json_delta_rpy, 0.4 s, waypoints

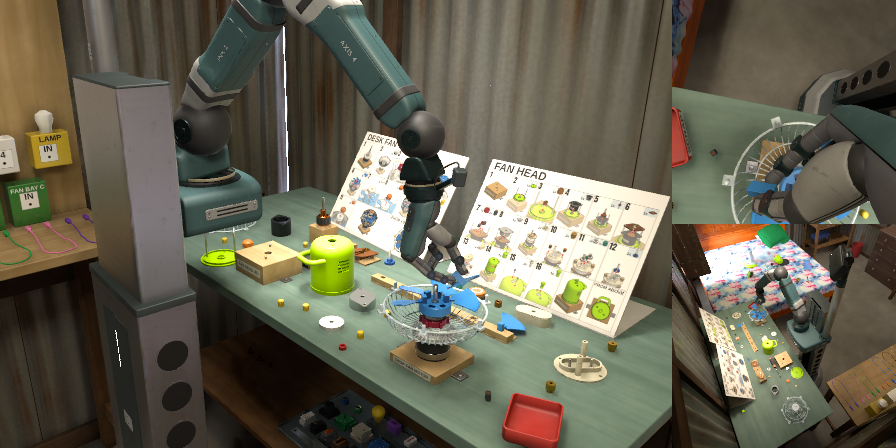R 247 -500 200, 55 -38 -74, -67 32 -67, 1, tips 19 30 126, 21 53 124, 5 40 64. Base. Camera -470 -1103 615, 58 74 -33, 79 -62 0

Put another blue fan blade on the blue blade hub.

{"arm": {"position": {"x": 62.8, "y": 93.9, "z": 18.1}, "rotation": {"roll": -7.0, "pitch": 1.4, "yaw": 25.8}, "grip": 0.00, "thumb": {"thumb_x": 1.1, "thumb_y": 5.0, "thumb_z": -1.1}, "index": {"index_x": 0.1, "index_y": -3.7, "index_z": -1.7}, "middle": {"middle_x": 0.0, "middle_y": -0.6, "middle_z": -0.1}}}
